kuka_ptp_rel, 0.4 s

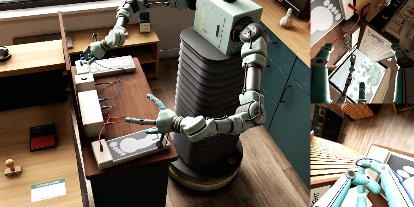R joints 70 49 -88 101 46 -92 -58, 646 -368 88, 71 -39 -58, -51 28 -82, 16, tips 0 28 99, 10 3 146, -9 2 146. L joints 50 48 -26 73 -86 80 -20, 629 285 231, 44 -85 -28, 86 30 42, 142, tips 0 82 147, 71 -41 147, -71 -41 147. Torso joints 409. Base. Camera 1048 1059 1122, -38 -62 -68, -87 50 3

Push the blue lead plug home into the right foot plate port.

R: PTP_REL {A1 0.53, A2 -0.20, A3 -1.14, A4 -0.46, A5 -0.14, A6 0.63, A7 0.41}
R: GRIP(24.1)
R: SET_thumb({thumb_x 0.0, thumb_y -1.0, thumb_z 0.0})
R: SET_index({index_x -3.7, index_y 8.1, index_z 1.1})
R: SET_middle({middle_x 1.0, middle_y 7.5, middle_z 1.3})
L: PTP_REL {A1 0.15, A2 -0.16, A3 -0.14, A4 -0.33, A5 -0.07, A6 0.07, A7 -0.16}
